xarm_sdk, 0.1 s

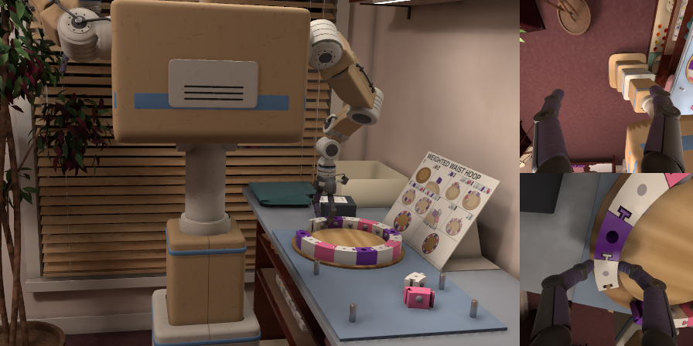R 348 -431 818, 0 1 -100, -97 -25 0, 33, tips 0 -25 145, 0 25 146. L 297 280 1288, 0 0 -100, 0 -100 0, 126, tips 0 75 146, 0 -74 147. Base. Camera -1326 162 1390, 95 -21 -23, -21 -98 4
right.set_servo_cartesian([348.4, -431.5, 818.2, 179.9, 0.4, -75.5])
right.set_gripper_position(223)
right.move_thumb(0.0, -25.0, 145.3)
right.move_index(0.0, 24.6, 146.0)
left.set_servo_cartesian([297.5, 280.0, 1288.5, 180.0, 0.2, 0.0])
left.set_gripper_position(850)
left.move_thumb(0.0, 74.6, 146.0)
left.move_index(0.0, -74.0, 146.6)
base.move(0.0, 0.0, 0.0)

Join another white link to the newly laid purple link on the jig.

right.set_servo_cartesian([348.4, -431.5, 818.0, 179.9, 0.4, -75.4])
right.set_gripper_position(254)
right.move_thumb(0.0, -27.3, 145.1)
right.move_index(0.0, 27.6, 145.9)
left.set_servo_cartesian([297.4, 280.0, 1288.5, 179.9, 0.1, 0.0])
